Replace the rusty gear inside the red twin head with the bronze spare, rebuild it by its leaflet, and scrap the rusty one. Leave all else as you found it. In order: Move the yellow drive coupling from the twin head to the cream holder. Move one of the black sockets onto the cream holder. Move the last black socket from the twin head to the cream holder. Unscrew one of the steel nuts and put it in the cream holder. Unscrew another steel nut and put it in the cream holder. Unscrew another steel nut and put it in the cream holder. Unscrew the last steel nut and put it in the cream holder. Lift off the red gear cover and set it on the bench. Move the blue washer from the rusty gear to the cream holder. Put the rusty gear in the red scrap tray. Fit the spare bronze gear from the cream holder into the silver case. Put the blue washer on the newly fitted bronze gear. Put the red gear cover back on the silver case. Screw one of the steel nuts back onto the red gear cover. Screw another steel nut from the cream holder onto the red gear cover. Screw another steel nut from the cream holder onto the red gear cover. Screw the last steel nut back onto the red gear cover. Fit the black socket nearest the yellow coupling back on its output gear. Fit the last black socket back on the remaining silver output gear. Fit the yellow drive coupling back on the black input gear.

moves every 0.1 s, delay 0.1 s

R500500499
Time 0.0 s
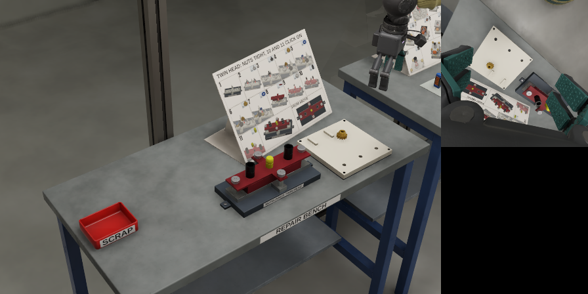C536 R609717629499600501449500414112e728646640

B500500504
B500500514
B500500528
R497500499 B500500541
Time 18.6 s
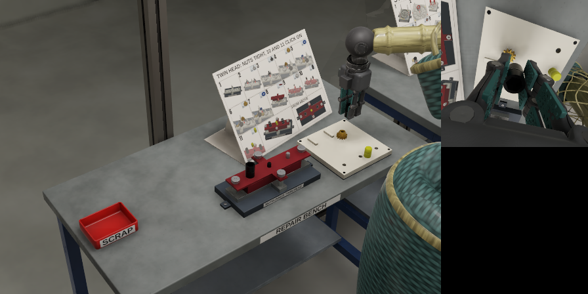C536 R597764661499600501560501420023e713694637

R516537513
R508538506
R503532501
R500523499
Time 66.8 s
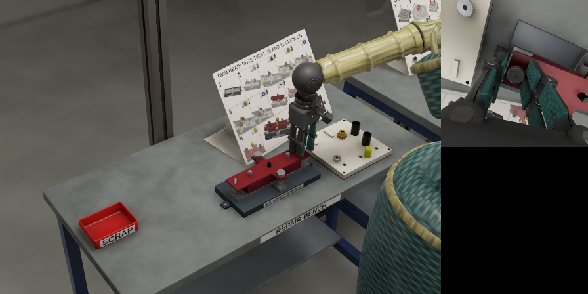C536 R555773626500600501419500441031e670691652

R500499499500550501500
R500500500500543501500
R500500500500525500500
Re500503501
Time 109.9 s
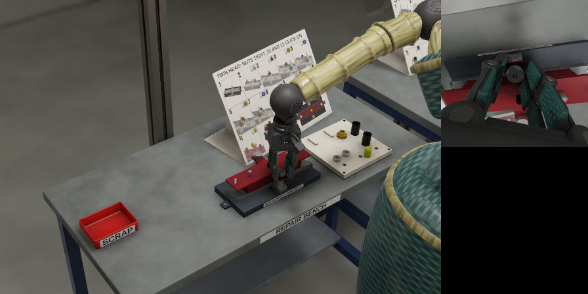C536 R539773597500600501402500479030e642685652

hold
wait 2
R500498501
R500496501
R500495501500487500500e502502501
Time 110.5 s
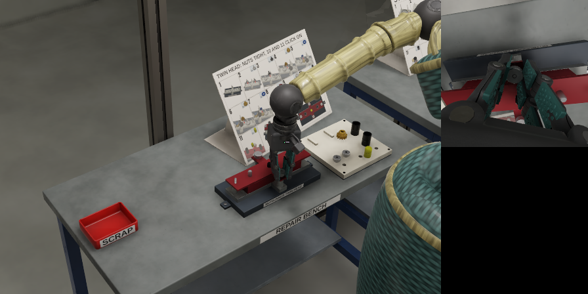C536 R538773597500600501402500479020e641685652

R501495501500466500500e502506502
R501495501500453500500e503509503
R501495501500450500500e502508502
R501495501500449500500e500507501
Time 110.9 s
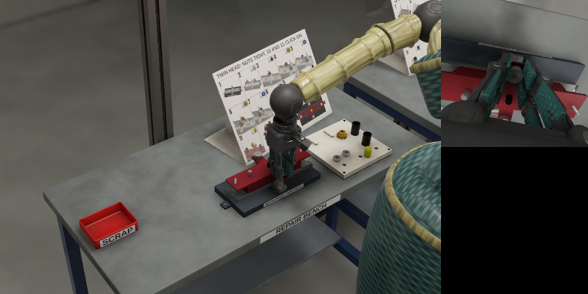C536 R538773597500600500419500441020e642687653

R501495501500449499500e501507502
R501495501500450499500e500508502
R501495501500449499500e501507502
R501495501500449500500e502507502
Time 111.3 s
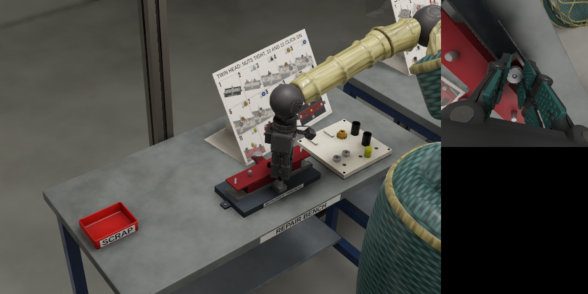C536 R538773597500600500482500402020e642691654

R501495501500449500500e501505501
R501496501500449499500e501506502
R500496501500449499500e500507502
R500496501500449500500e500506501
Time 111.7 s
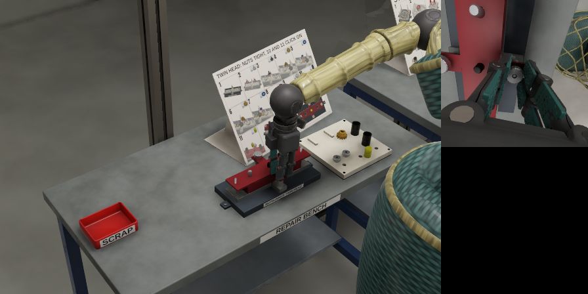C536 R538773597500600500555501417020e642695655

R500496501500450500500e500506501
R501496501501449499500e501507502
R501496501500449499500e500505501
R500496501500449499500e501506502
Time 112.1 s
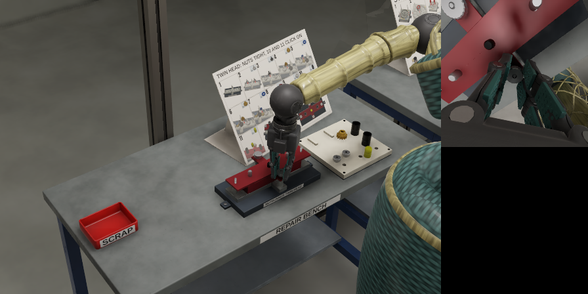C536 R538773597500600501597501478020e643698656

R500496501501449500500e500505501
R500496501500450500500e501505501
R500496501500450499500e500504501
R500496501501449500500e501504501
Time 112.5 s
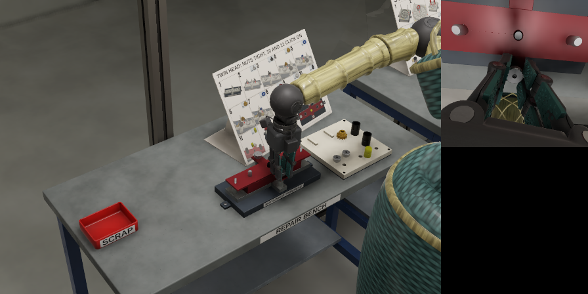C536 R538773597500600500586500551020e643701657

R500496501500449500500e501505501
R500496501500449499500e500504501
R500496501501449499500e499504501
R500496501501458500500e501503501
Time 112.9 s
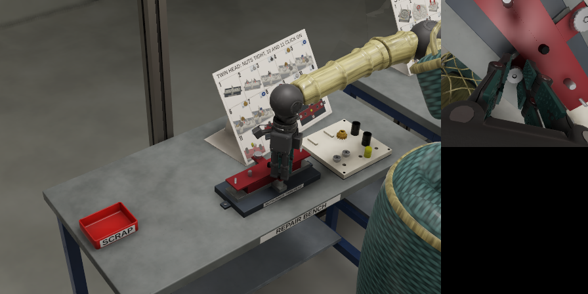C536 R538773597500600500527500596020e643704657

R500499500500479500500
hold
hold
R500492500
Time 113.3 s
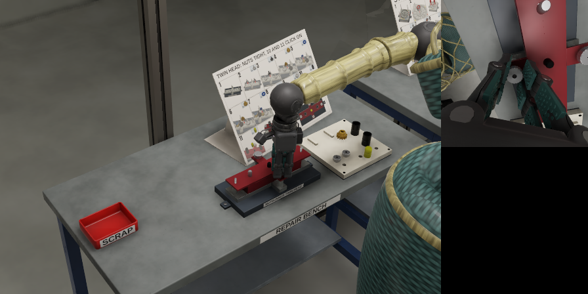C536 R538772597500600501490499599020e643705657

R502485502500502500500
R508484509500512500500
R516487519500524500500e527496500
R526491530500539500500e541502500
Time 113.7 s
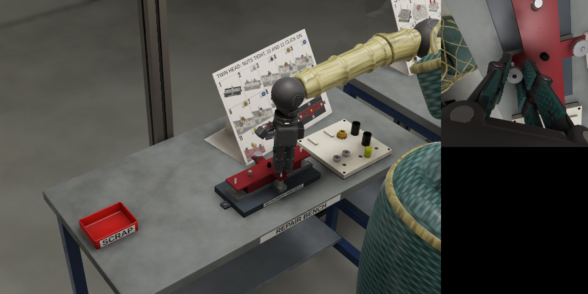C536 R540767598500600501497499600020e646702657

R533496537500551500500e550502498
R536499540500556500500e553501495
R536499540501557500500e553505494
R536499540501557499500e549506492
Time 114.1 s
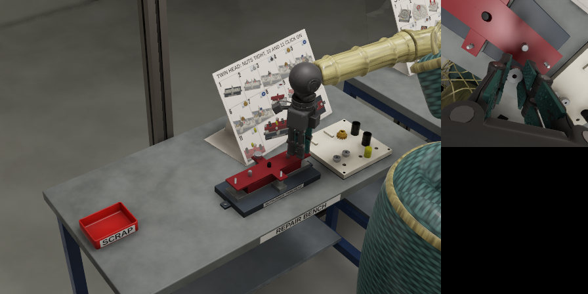C536 R553765614499600500563500578020e667703656

R535500540501556499500e547507491
R536500540501556500500e547510489
R536501540501557500500e544511488
R534508538500557500500
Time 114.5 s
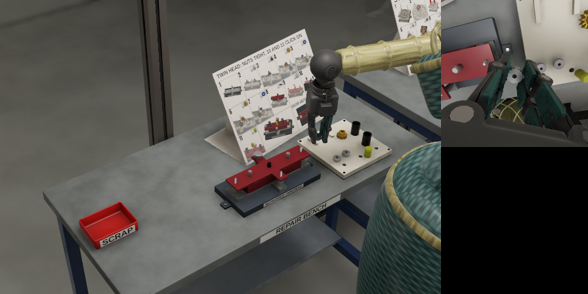C536 R569765631499600501600501503020e689706651

R529517534500555499500
R520528523501545499500
R511536513501532499500e511513497
R504535505501517500500e502513500
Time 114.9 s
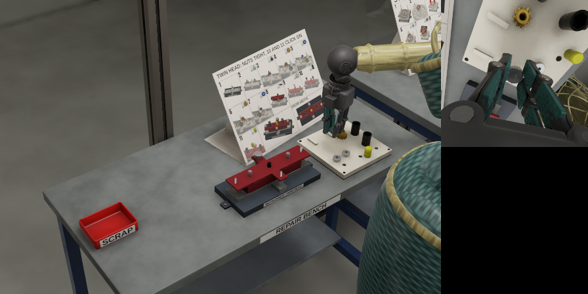C536 R582772646499600500572501430020e703711647

R501527501e499510501
R500518499
R500511499500500500500
R500505499
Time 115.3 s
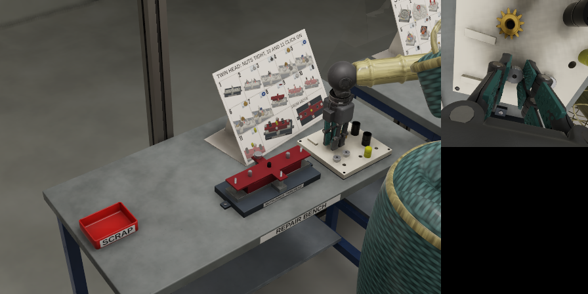C536 R583785647500600501561501420020e703715647

R499501499
hold
R499501499
R499501499500500500517
hold
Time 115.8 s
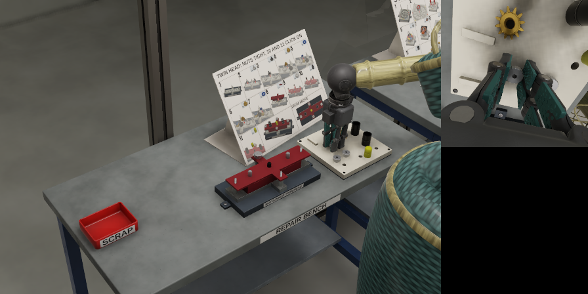C536 R583786647500600501560501420020e703715647

hold
hold
R500497499
R500485499
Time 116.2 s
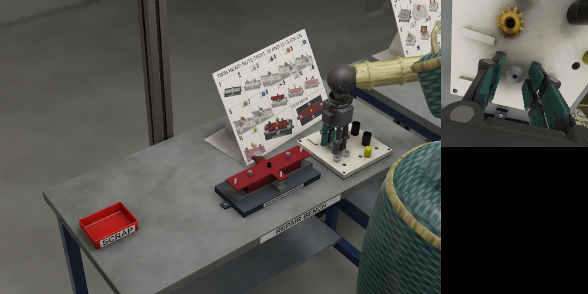C536 R583786647500600501560501420037e703716647

R499471499500502500500
R496463498500512500500
R492462496500524500500
R484469492500534500500e484489505
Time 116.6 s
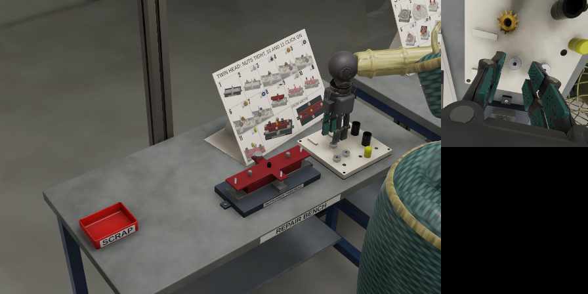C536 R582774647499600501550501413037e703712647

R477478489500541500500
R472486487500545500500
R469492485500545500500
R468496483500544500500e466489509
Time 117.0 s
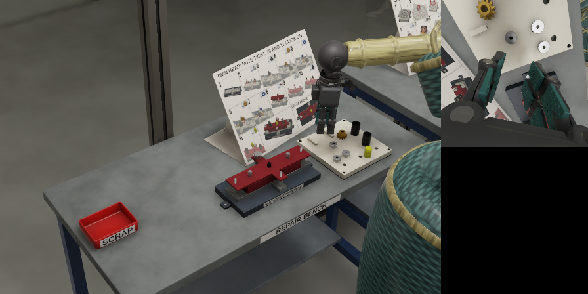C536 R572765642499600501489501401037e694706649

R467498483500543500500e464490508
R466500483500543500500e462488507
R466499483501544500500e463487506
R466499482501545501500e462487504
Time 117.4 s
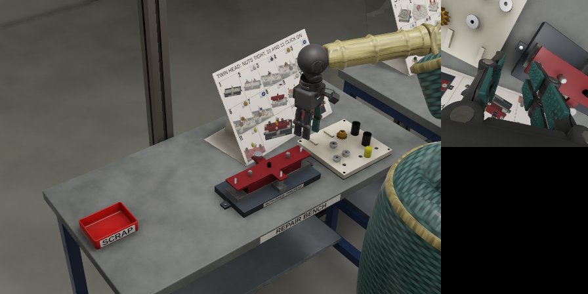C536 R557765635500600501430501428037e678700653

R466500482500545501500e463488503
R466500483500545501500e462487501
R465500483500546501500e461485499
R465500482500546501500e461486498
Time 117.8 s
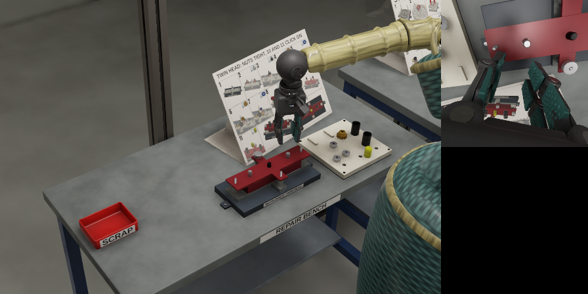C536 R542765627500600501401500489037e661695655

R465500482500547501500e461488497
R466502482500546501500e461490496
R471506485500540501500e468492496
R479510489500531500500e473495496
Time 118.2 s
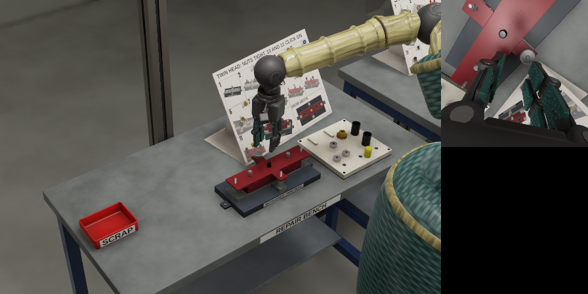C536 R527765620500600501416500555037e644689653

R488516494500518501500e484502499
R496520498500506501500e495507502
R501515500e499507502
Re501503501
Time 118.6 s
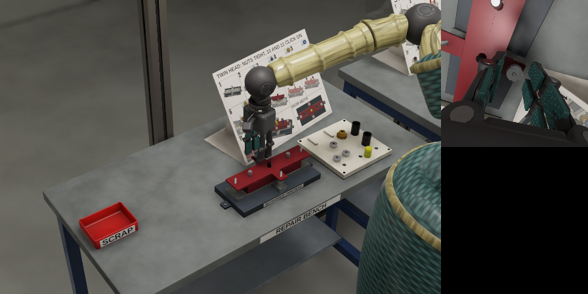C536 R523773618500600500431500572037e635689653

R500499499
hold
R500500500501500500462
hold
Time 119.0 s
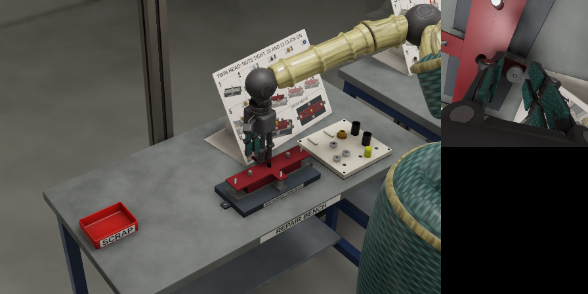C536 R523773618500600501431499572037e636690653

R500499500500500500500
hold
R501499500500498500500
R501499500500481500500e501504501
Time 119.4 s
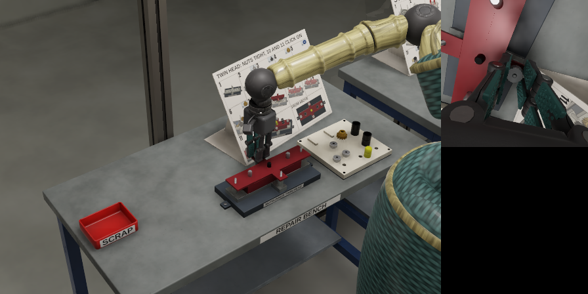C536 R523773618500600501431499572021e636689653

R501499500500461500500e502508502
R501499500500452499500e501509503
R501499500500450499500
R501499500500450499500e500508502
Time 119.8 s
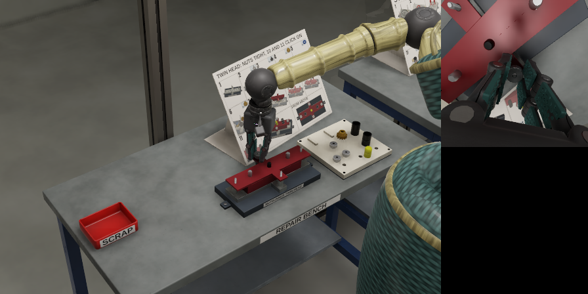C536 R523773618499600501403499523020e636692654

R501499500500449499500
R501499500500449499500e500509502
R501499500500450499500
R502499500500450499500e500508502
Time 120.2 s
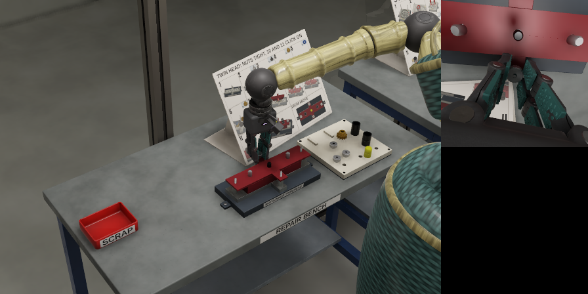C536 R523773618499600501414500450020e637696655

R502499500500449499500
R502499500500449499500e501508502
R502500500500449498500
R502500501500450498500e498507501
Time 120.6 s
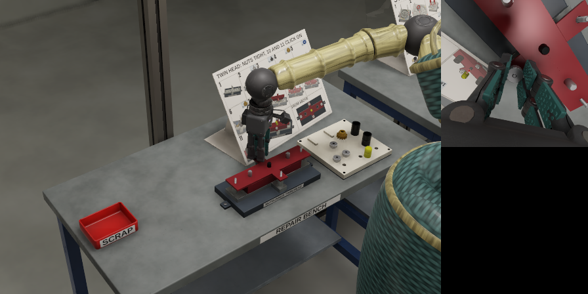C536 R523773617499600501473500404020e637699656

R502500501500450499500e501509502
R502500501500449499500
R502500501500449499500e500505501
R502500501500450499500e502508502
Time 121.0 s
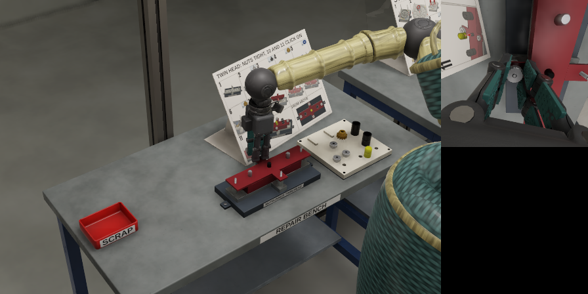C536 R523773617499600501546501411020e637701656

R502500501500450499500e500506501
R502500501500449499500e500506501
R502500501500449499500
R502500501500449499500e500506501
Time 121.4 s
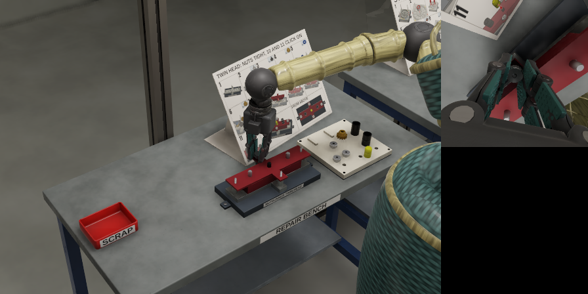C536 R523773617499600501595501468020e637704657

R501500501500450499500
R501500501500450499500e499507501
R501500501501449499500
R501500501501449499500e500506501
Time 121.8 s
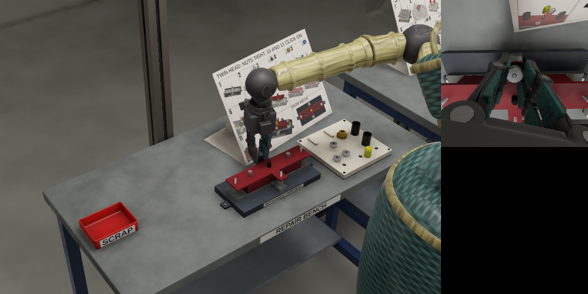C536 R523773617499600500591501542020e637707657

R501500501500449499500
R501500501500449499500e498504500
R501500501500450499500
R501500501500458499500e500505501
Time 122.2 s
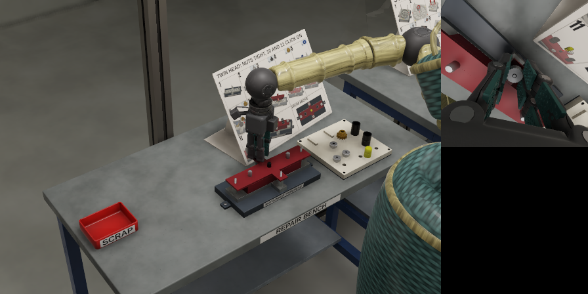C536 R523773617499600500537500593020e637709657

R501500500501477499500
R501500500501493499500
hold
hold
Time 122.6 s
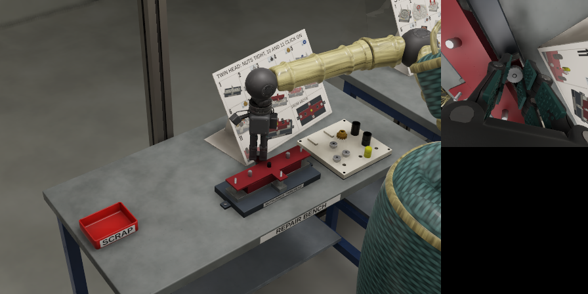C536 R523773617499600501508499600020e637710658

R501500500500500500510
hold
hold
R499500500
R499500500501508499500
